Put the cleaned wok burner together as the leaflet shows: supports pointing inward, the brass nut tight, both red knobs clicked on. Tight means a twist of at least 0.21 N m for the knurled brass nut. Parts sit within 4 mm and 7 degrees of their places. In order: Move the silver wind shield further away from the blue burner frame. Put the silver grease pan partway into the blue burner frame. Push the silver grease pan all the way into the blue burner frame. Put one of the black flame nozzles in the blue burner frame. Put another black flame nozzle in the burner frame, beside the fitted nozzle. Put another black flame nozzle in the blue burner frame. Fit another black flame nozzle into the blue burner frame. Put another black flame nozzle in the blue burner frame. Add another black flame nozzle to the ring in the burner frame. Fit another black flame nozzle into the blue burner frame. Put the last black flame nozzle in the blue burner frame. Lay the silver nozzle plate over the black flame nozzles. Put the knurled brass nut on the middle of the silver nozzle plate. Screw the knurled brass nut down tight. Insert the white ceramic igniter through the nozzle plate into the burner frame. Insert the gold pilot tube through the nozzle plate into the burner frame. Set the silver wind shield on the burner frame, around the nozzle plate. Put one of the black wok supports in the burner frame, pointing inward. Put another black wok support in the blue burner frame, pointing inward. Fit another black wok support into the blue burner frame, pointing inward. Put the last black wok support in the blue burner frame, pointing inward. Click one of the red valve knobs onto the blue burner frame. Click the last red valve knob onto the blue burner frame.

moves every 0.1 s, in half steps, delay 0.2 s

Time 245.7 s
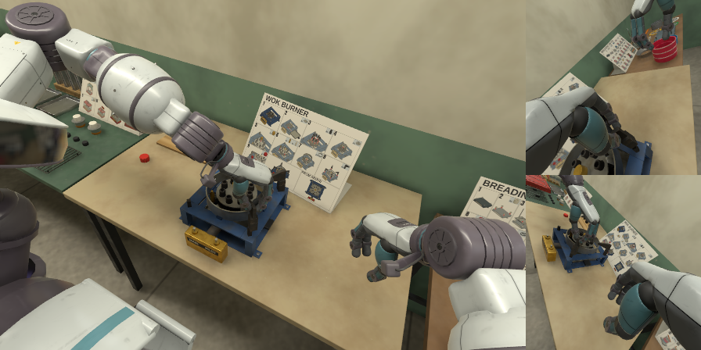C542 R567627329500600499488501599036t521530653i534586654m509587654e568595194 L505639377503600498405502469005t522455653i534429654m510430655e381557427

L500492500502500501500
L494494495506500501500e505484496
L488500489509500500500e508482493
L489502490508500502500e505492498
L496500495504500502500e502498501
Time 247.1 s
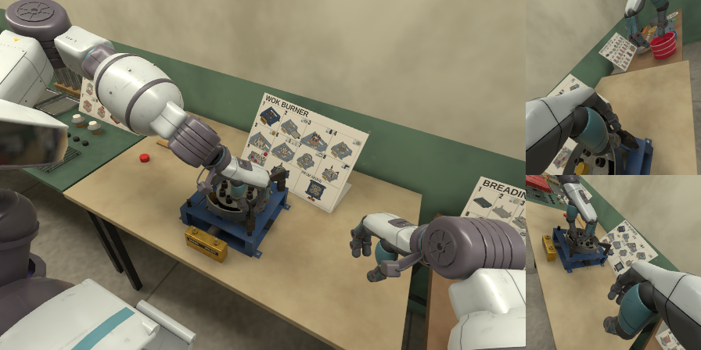C542 R567627329500600499488501599036t521530653i534586654m509587654e568595194 L503639376502600504405503470005t522455653i534429654m510430655e383555426

L501510498
L500510500
L500510500
L498510499
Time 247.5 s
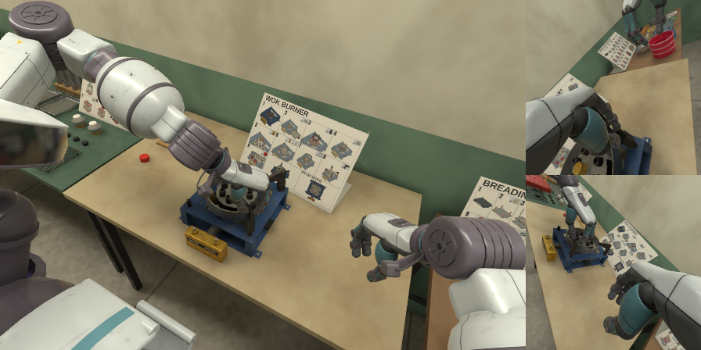C542 R567627329500600499488501599036t521530653i534586654m509587654e568595194 L503641375502600504405503470005t522455653i533429654m509431654e383556426

L500510500e504504500
L500510500e502502501
L501510498e501504503
L499512497e504508502
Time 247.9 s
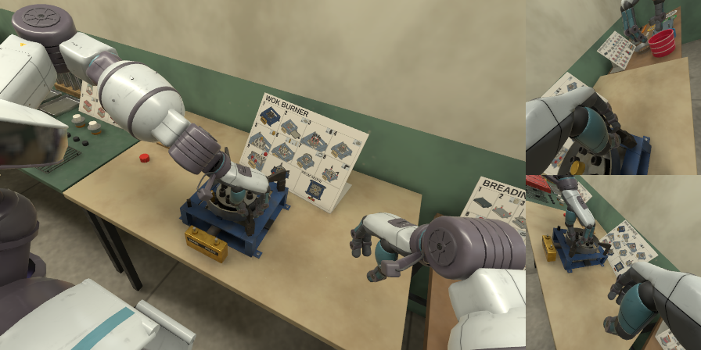C542 R567627329500600499488501599036t521530653i534586654m509587654e568595194 L503644376502600504405503470005t522455653i533429654m509430654e384558427

L500512500e504508502
L500512500501500498500e501508503
L500512500
L500512500
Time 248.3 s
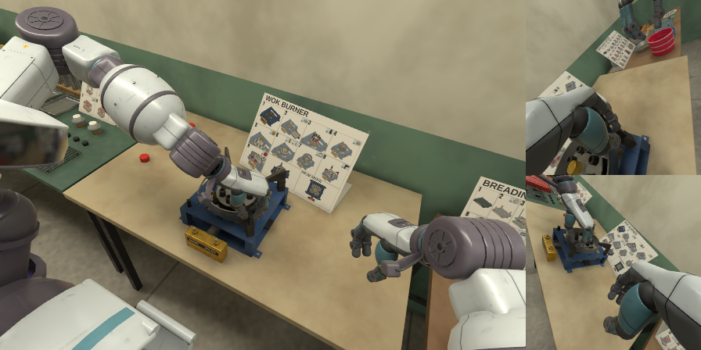C542 R567627329500600499488501599036t521530653i534586654m509587654e568595194 L503646375502600504405503470005t522455653i533429654m509431654e385559427

L500512500
L500498500
hold
hold
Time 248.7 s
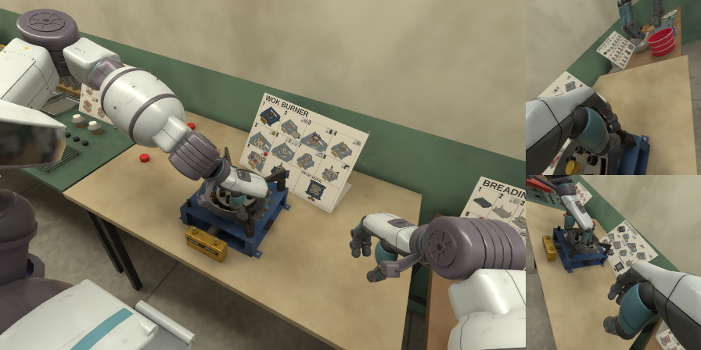C542 R567627329500600499488501599036t521530653i534586654m509587654e568595193 L503647375503600504405504470004t522455653i533429654m509431654e385560427

Lt500483494
hold
hold
Lt500488496i500505499m500507497
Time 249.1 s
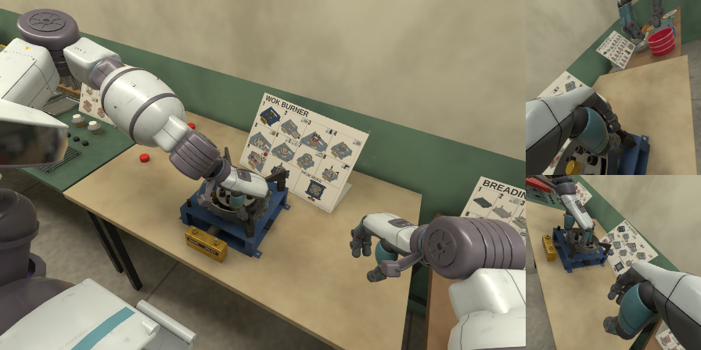C542 R567627329500600499488501599036t521530653i534586654m509587654e568595194 L503647375502600504405503470005t522455653i533429654m509431654e385560427

Lt500496499i500501500m500502499
Lt500501500i500499500m500499500
hold
Lt500501500i500499500m500499500
hold
Lt500503500i500497500m500497500
L499496502t500507500i500493500m500492500
L501484503t500510500i500491500m500489500
L500468509t500507500
L497462532500494500500
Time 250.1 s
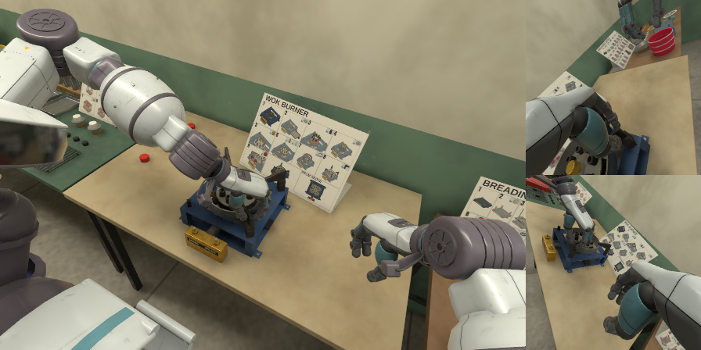C542 R567627329500600499488501599036t521530653i534586654m509587654e568595193 L503647375502600504405503470015t522460653i533424654m509426654e384560427

L492466559500484500500e467476494
L489480582499474502500e466484496
L490490592499466502500e471492499
L490500596499462502500e477504501
